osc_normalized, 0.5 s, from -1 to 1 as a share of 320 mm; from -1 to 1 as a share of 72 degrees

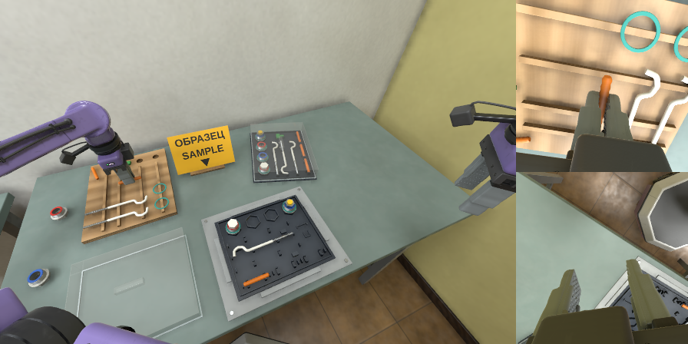R 440 -299 1110, 0 0 -100, -98 20 0, 50. L 464 488 925, 1 1 -100, -82 -57 -1, 9. Base. Camera 127 17 1433, 65 15 -74, 22 -98 0

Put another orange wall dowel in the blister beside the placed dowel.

[0.000, 0.000, 0.000, 0.000, 0.000, 0.000, -0.06, -0.058, -0.434, -0.001, 0.000, 0.000, 0.000, 1.00, 0.000, 0.000, 0.000]
